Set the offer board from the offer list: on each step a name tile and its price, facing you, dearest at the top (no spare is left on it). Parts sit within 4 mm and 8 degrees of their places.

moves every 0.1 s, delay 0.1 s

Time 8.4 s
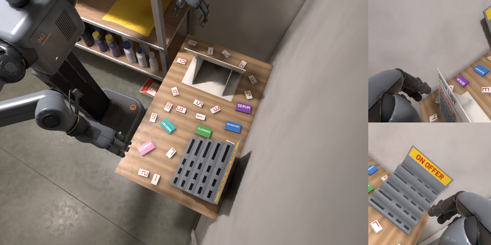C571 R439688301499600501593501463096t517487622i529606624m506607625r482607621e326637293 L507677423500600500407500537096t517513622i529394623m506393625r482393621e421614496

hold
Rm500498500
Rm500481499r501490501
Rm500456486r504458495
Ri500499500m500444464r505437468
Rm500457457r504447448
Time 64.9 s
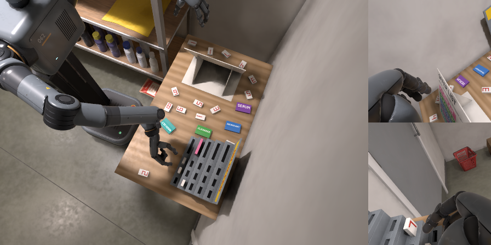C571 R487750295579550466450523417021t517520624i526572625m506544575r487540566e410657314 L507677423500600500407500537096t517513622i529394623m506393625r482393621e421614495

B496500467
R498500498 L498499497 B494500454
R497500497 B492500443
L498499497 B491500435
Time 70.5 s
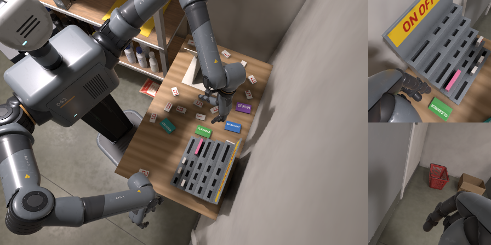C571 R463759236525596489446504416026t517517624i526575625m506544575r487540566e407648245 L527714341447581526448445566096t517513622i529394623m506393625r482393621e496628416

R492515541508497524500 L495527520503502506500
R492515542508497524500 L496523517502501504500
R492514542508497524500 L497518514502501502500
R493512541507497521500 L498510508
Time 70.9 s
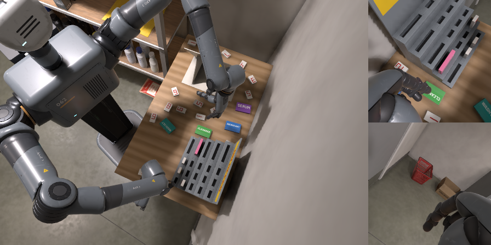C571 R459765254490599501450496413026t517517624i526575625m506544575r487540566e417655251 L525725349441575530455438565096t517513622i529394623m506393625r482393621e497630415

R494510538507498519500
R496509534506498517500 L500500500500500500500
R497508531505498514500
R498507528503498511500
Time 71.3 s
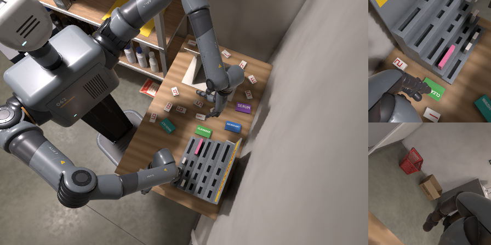C571 R456769270463593509455491411026t517517624i526575625m506544575r487540566e426666260 L524726350441575531455438564096t517513622i529394623m506393625r482393621e498631416

R499507524502499509500
R500507518501499507500
R500507512501499505500
R499505506
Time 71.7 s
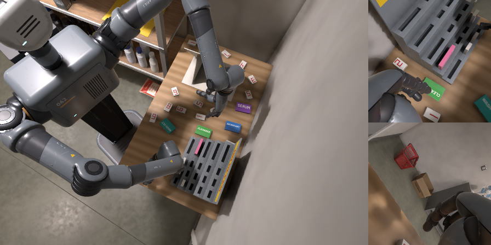C571 R455772280452587511458488410026t517517624i526575625m506544575r487540566e430673267 L525726351441575531455438564096t517513622i529394623m506393625r482393621e498631415

hold
hold
hold
R498509500
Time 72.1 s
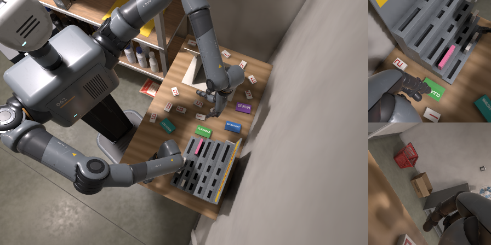C571 R455773281451586511458488410026t517517624i526575625m506544575r487540566e431675269 L524726350441575531455438564096t517513622i529394623m506393625r482393621e498631415

R496517500
R495519500
R496515500500501499500
R497510500
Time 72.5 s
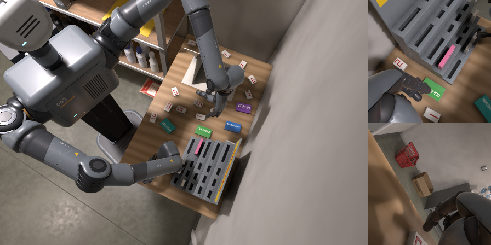C571 R454779281451586511458488410026t517517624i526575625m506544575r487540566e431679270 L525726350441575531455438564096t517513622i529394623m506393625r482393621e498631415

R498505500t500504500i499496500
R499503500t500507500i499491500
Rt501509500i500494500
Rt502508499i500495499
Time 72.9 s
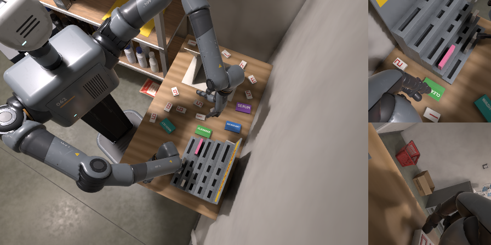C571 R453781281452587512457489410020t515520624i526569625m506544575r487540566e430680270 L524726351441575531455438564096t517513622i529394623m506393625r482393621e498631415

Rt503514497i499489497m500500497r500500498
R499499500t503520495i498482494r500500497
R499494500m500500497
R500487500t502514497i499486496m500500497r500500497
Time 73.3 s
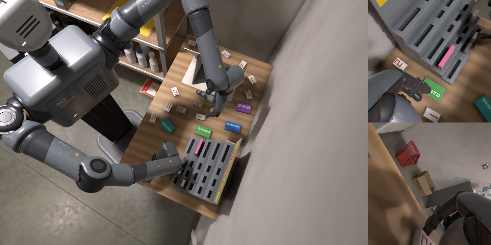C571 R453781281451587512458488410012t515526623i525566624m506544572r487540564e430680270 L524726350441575531455438564096t517513622i529394623m506393625r482393621e498631415

R500484500t503508499i499491498m500500497r500500497
R500489500t503506499i499493498m500500497
R499496500m500500497r500500497
R500499500m500500497
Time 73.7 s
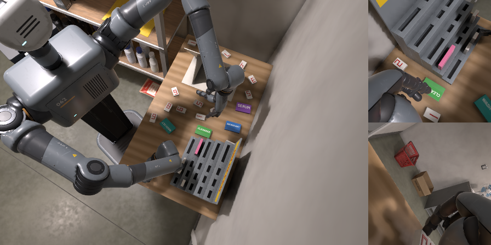C571 R453776281451587512458488410013t515526623i525566625m506544569r487540561e430676268 L524726350441575531455438564096t517513622i529394623m506393625r482393621e498631415

Rm500500497r500501497
R501499501
R504494502500501496500m500500497r500501498
R509488504499503491500
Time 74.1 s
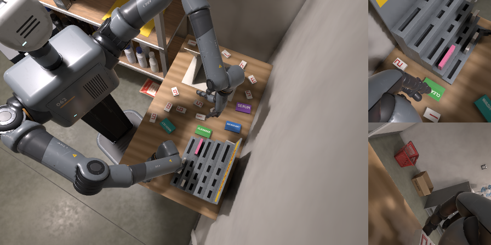C571 R453775281452587512457488410013t516525623i525566624m506544565r487541558e430676268 L525726350441574531455438564096t517513622i529394623m506393625r482393621e498631415

R516484505498505487500
R521482504497505484500m500501500r500501499
R526478502495504480500
R529475500493503478500
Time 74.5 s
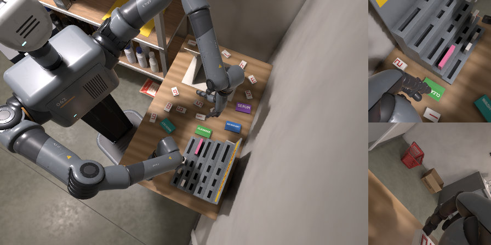C571 R461769282472595511450495414013t516525623i525566624m506545563r487542557e430669266 L524726350441574531455438564096t517513622i529394623m506393625r482393621e498631415

R530472499492502478500e501467502
R531470497491501477500e501469503
R531468496491500477500e500470504
R531468496491500477500e500474505
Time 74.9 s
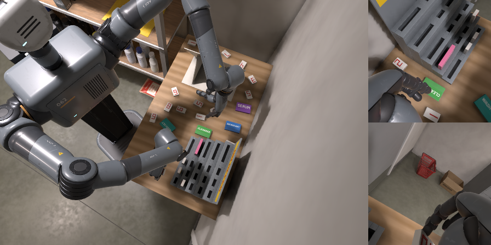C571 R476757281505600498447502415014t516526623i525566624m506545564r487542556e430657265 L525726351441574531455438564096t517513622i529394623m506393625r482393621e498631416

R532470494491500478500e500477507
R533470493491500478500
R535472493492501478500
R537475493492501479500
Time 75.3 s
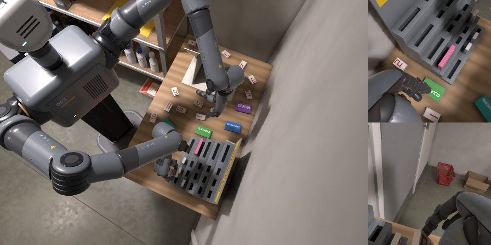C571 R491743278538592486449508414014t516526623i525566624m506545564r487542556e430646268 L524726350441574531455438564096t517513622i529394623m506393625r482393621e498631416

R539478492492502479500
R540480492492502480500t501509498r500501500
R538485492493502482500t501510498i499491498
R537489492494503484500t501512497i499489497
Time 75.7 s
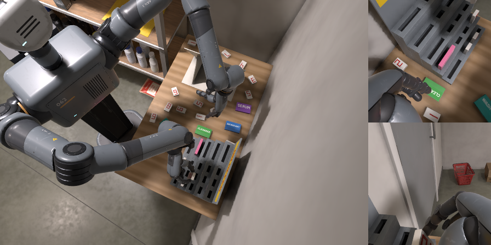C571 R509734274562574475450513415013t515526623i525566624m506545564r486543556e432643274 L524726350441575531455438564096t517513622i529394623m506393625r482393621e498631416

R533492492495503486500t502514496i499487496
R529495493495502488500t503515496i499485495
R524498494496502490500t504517496i499483495
R521499495497502492500t504516496
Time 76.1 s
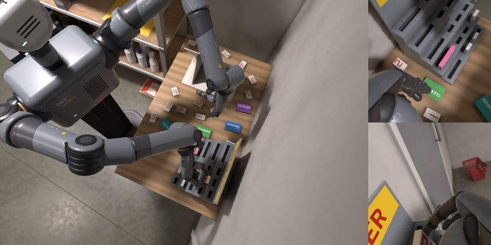C571 R523730271574559467449516415012t514527623i525566624m506545564r486543556e436648280 L525726350441575531455438564096t517513622i529394623m506393625r482393621e498631416

R516501495498502494500
R511503496498501496500
R506502498t504514497i499486496
Rt504508498i500492497m500500499
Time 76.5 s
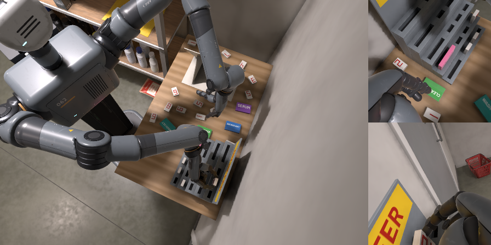C571 R530730269578552464449518416012t514527623i525566625m506545564r486543556e439654285 L525726350441575531455438564096t517513622i529394623m506393625r482393621e498631416

Rt504506499i500494498
hold
Rt502507499
R499502500501501498500
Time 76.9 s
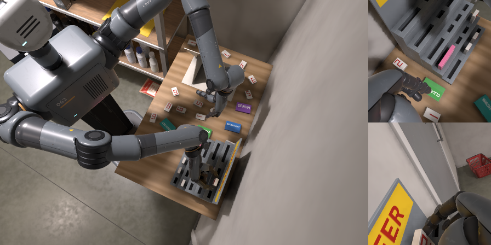C571 R530730269578551464449518416014t516526623i525567625m506545563r486543556e439655285 L524726350441575531455438564096t517513622i529394623m506393625r482393621e498631416

R499505500501502497500e501508498
R499506500e500509497
R499504500e501508497
R499504500
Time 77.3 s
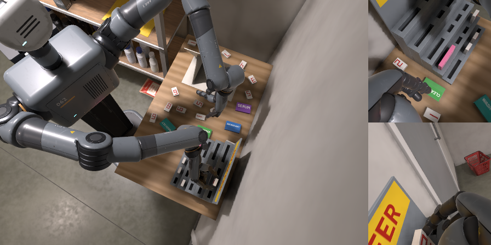C571 R530732269578550463448520417014t516526623i525567625m506545563r486543556e439657284 L525726350441575531455438564096t517513622i529394623m506393625r482393621e498631416

R500504500
R500503500
hold
hold
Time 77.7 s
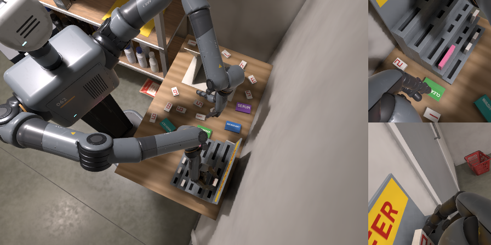C571 R530734269578550463448520417014t516526623i525567625m506545563r486543556e439659284 L524726350441575531455438564096t517513622i529394623m506393625r482393621e498631416

hold
R500502500
R500505500e501508498
R499505500e500509495
R499504500t501505499i500495499e500506496
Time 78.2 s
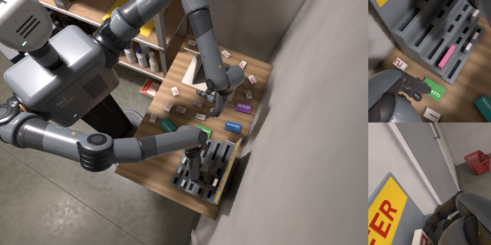C571 R530735269578550463448520417014t516526623i525567625m506545563r486543556e439660284 L524726350441575531455438564096t517513622i529394623m506393625r482393621e498631415

R500502500t500502500i500498500
R500499500t500499500i500501500
R500498501t500499500i500501500
R499497501t500498500i500502500
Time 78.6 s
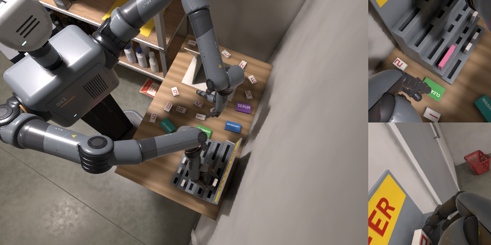C571 R530736269578550463448520417015t515525624i525567625m506545563r486543556e439662283 L524726350441575531455438564096t517513622i529394623m506393625r482393621e498631415

R495493502t500498500i500502500
R489490505t501495500i501505500m500499502r500499502
R483491510500496503500i500504500m500499506r500499505
R480495515500492507500t501498500i500501500r500499505
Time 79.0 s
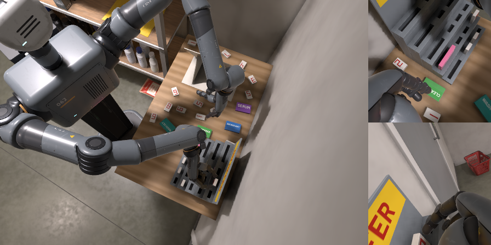C571 R528733270578550463448520417019t515522624i526570625m506545563r486543557e438658281 L525726350441574531455438564096t517513622i529394623m506393625r482393621e498631415

R477504520500490511500t501495500i501505500m500500506r500499505
R476513524501488513500t501490500i501511500m500500506r500499505
R476519526503484514500t500484500i501516500m500500505r500499504
R476519527506480514500t500482500i502517500m500500504r500499503
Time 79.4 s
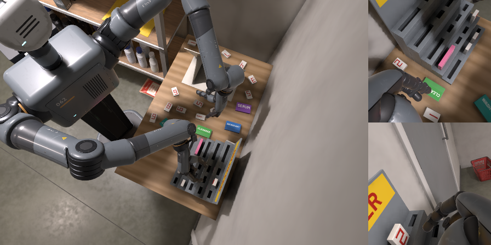C571 R518735279575561474458514410028t517516624i526577625m506544571r487541563e436651277 L524726350441574531455438564096t517513622i529394623m506393625r482393621e498631415

R475518526509478513500t500484501i501517500
R475515523511477511500t500487500i501512500 L499499499
R475514521513476509500r500500501
R476514520513476507500
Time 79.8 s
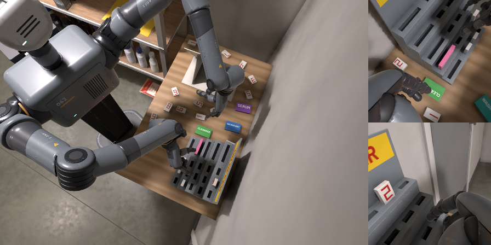C571 R507743291566575505485519403059t517496624i528598625m506544575r487540566e431647269 L524726350441574531455438564096t517513622i529394623m506393625r482393621e498631415

R476516522512476506500
R475517524511475504500
R473520529507476502500
R472522533503478500500
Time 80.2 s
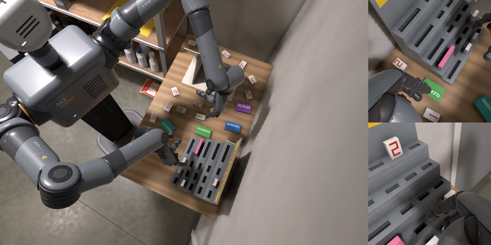C571 R496750302551576540517536408063t516492623i528600625m506544575r487540567e423646259 L524726350441574531455438564096t517513622i529394623m506393625r482393621e498631415

R473523537497480499500
R474524540492483498500
R477522540489487496500e523518527
R480520537487489496500e523519531
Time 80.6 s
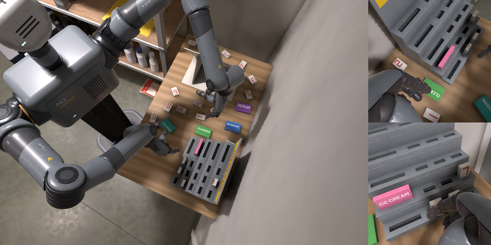C571 R484759318537578551544533417063t516492623i528600625m506544575r487540567e426652261 L524726350441575531455438564096t517513622i529394623m506393625r482393621e498631415

R483518532487492496500e521520533
R485517528488494496500
R489516523489495497500
R492515519491497498500
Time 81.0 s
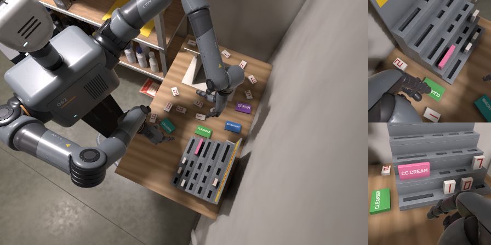C571 R477768332536584541557515419063t516492623i528600625m506544575r487540567e435660275 L524726350441575531455438564096t517513622i529394623m506393625r482393621e498632416

R495514514494498498500e504523514
R498512509496499498500e499524502
R499507504e498516499
hold
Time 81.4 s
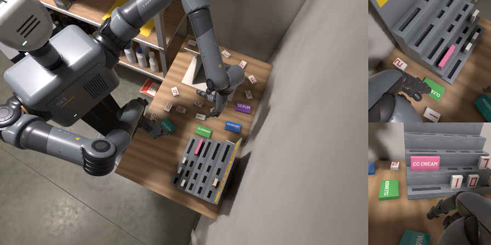C571 R474774338537587533560505420063t516492623i528600625m506544575r487540567e438669281 L524726351441575531455438564096t517513622i529394623m506393625r482393621e498631415

R500500500500500500500
hold
R500501500
R502508501e497512496
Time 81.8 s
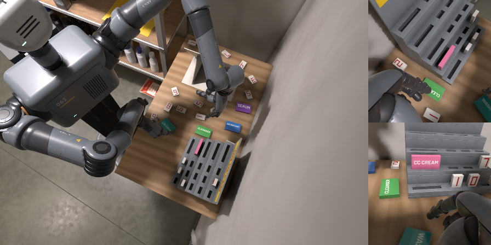C571 R474775338537587533560505420063t516492623i528600625m506544575r487540567e438671281 L524726350441575531455438564096t517513622i529394623m506393625r482393621e498631415

R504515503e494523494
R503517503500500501500e492526493
R502514502e492523494
R502510501e494516495
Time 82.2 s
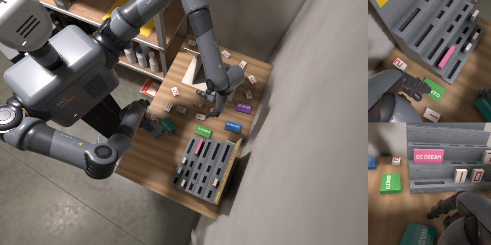C571 R475780339536587533560505420063t516492623i528600625m506544575r487540567e436678280 L524726350441575531455438564096t517513622i529394623m506393625r482393621e498631415

R501505501t501503500i500497500
R500503501t500509500i499492500
Rt500506501i499495501e497506497
Rt500507501i500495501m500500499r500500499
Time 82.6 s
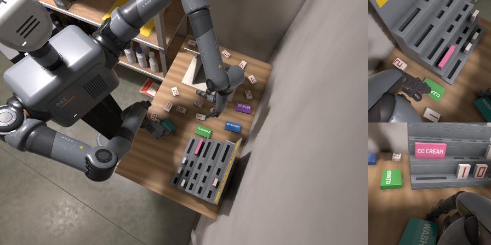C571 R476783340536587533560505420058t517495624i528596625m506544575r487540567e434683279 L524726350441575531455438564096t517513622i529394623m506393625r482393621e498631415

Rt500514501i499488501m500500497r500500497
R500498499t500521501i498481500
R500494499m500500497r500500497
R501488499m500500497r500500497
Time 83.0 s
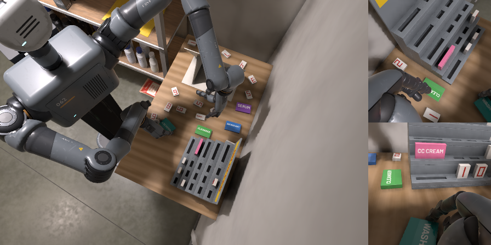C571 R476782340536587533560505420050t517501624i528591626m506544572r487540565e433684278 L524726350441575531455438564096t517513622i529394623m506393625r482393621e498631416

R500484500t503517501m500500497r500500497
R500489500m500500497r500500497
R499496500m500500497r500500497
hold
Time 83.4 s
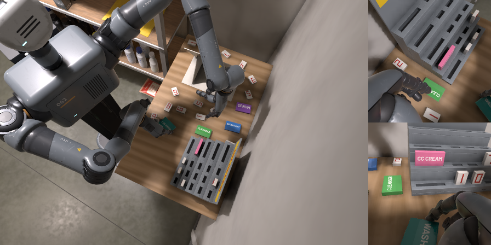C571 R476777340536587533560505420050t515501624i528591626m506544569r487540561e434680276 L524726350441575531455438564096t517513622i529394623m506393625r482393621e498631416

Rt503517500m500500497r500501497
R501498500
R503488499498498501500
R506477497497495502500m500501498r500501499
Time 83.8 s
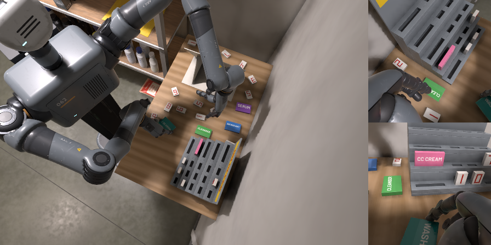C571 R476777340536587533560505420050t516501624i528591626m506544566r487541558e434680276 L524726350441574531455438564096t517513622i529394623m506393625r482393621e498631416

R512469493495492504500
R518465489493490506500
R524462486492487507500
R529460483491485508500
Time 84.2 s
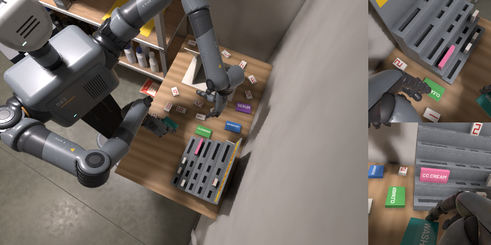C571 R481765337528591530568503427050t516501624i528591626m506545564r487542557e434667273 L524726350441575531455438564096t517513622i529394623m506393625r482393621e498631416

R532460481490483508500
R534462480489481508500e491465492
R534464480489479506500
R533466479489477505500
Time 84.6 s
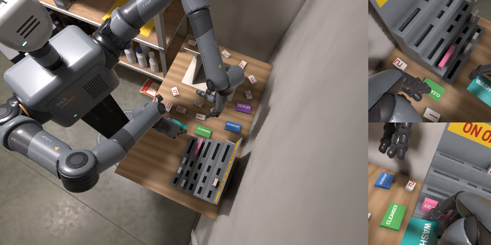C571 R493749328510597520584502445050t516501624i528591626m506545564r487542557e431650269 L524726350441574531455438564096t517513622i529394623m506393625r482393621e498631415

R532469479489476503500
R530472480489475501500t503517501i498483500r500501500
R528475481489474498500
R526477482488474496500
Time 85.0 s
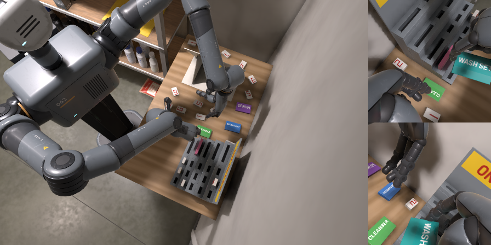C571 R507736319501600506597501477050t516501624i528591626m506545564r486542557e428642267 L524726350441575531455438564096t517513622i529394623m506393625r482393621e498631415

R524480482487474493500
R523482483486475491500
R521486484486476490500
R520488485485476488500
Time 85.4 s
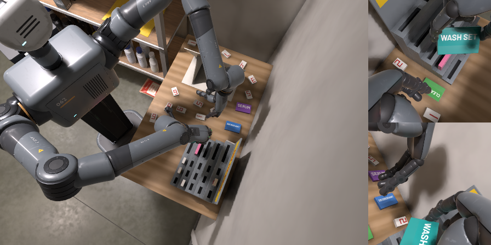C571 R518727311511599489598491516051t517501624i528591626m506545564r486543557e426640265 L524726350441575531455438564096t517513622i529394623m506393625r482393621e498631415

R520492486484478487500
R520494487483479486500
R521497488482480485500e504497507
R521500490482481485500e506497510
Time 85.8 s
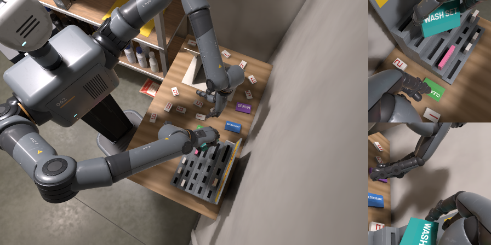C571 R528722305535590474585482550051t517501624i528591626m506545564r486543557e425640264 L524726350441575531455438564096t517513622i529394623m506393625r482393621e498631415

R520503492483483486500e506507505
R518505494484485486500e503523493
R516508495486487487500e501532488
R514508495488490489500e498532488
